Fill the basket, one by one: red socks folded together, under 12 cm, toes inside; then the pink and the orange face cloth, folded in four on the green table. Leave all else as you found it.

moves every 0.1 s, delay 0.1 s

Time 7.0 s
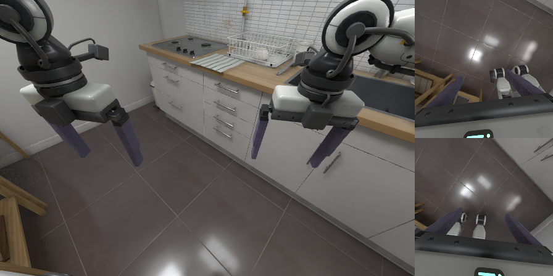C543 R547573310500600500598500482128e610515269 L445569307500600500598500482128e386489264 E511543

B508500518
B510500522
B511500526
B512500530
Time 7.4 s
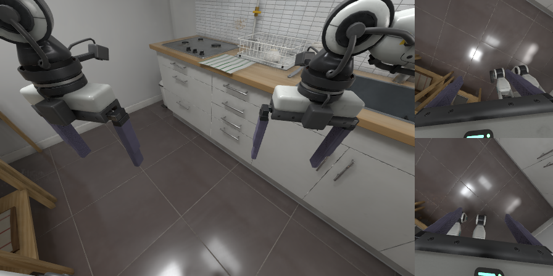C543 R547573310500600500598500482128e610515268 L445569307500600500598500482128e386489264 E511543

R499500500 B514501534
L499500500 B516501538
B517501541
B519500545
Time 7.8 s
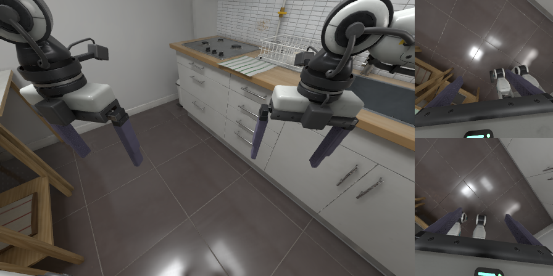C543 R547573310500600500598500482128e610515267 L445569307500600500598500482128e386489264 E511543

L500500499 B520501549
B521501552
B523501555
B524501559
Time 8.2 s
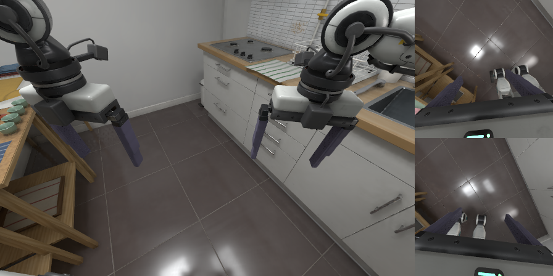C543 R547573310500600500598500482128e611515266 L445569307500600500598500482128e386489264 E511543

R500500501 B526502562
B527502565
B528502568
B528502570
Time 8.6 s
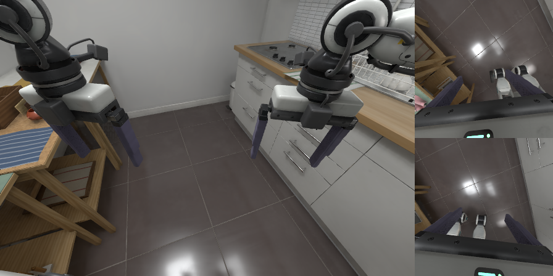C543 R547573310500600500598500482128e611515265 L445569307500600500598500482128e387489264 E511543

B529502572
B530502574
L499500500 B532502576
B533502578
